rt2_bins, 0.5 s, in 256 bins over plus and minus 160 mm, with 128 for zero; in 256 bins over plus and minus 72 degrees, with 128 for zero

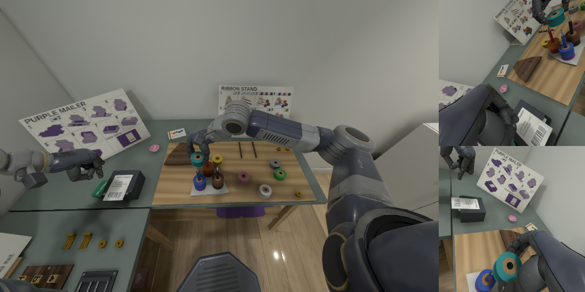R 459 16 216, -13 15 -98, 77 64 0, 47, tips 15 13 124, 24 75 125, 7 76 125, -10 41 57, -22 41 52. L 433 350 211, 0 -1 -100, -82 57 -1, 0, tips 21 -44 80, 18 -48 124, 6 -44 75, -10 -40 66, -23 -38 59. Base. Camera 112 -11 640, 67 -10 -73, -15 -99 0

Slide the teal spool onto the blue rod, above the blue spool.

0 120 134 111 128 128 128 169 128 128 128 128 128 128 128 128 128 128 129 127 128 129 127 128 128 128 128 128 128 255 128 128 128 128 128 128 128 128 128 128 128 128 128 128 128 128 128 128
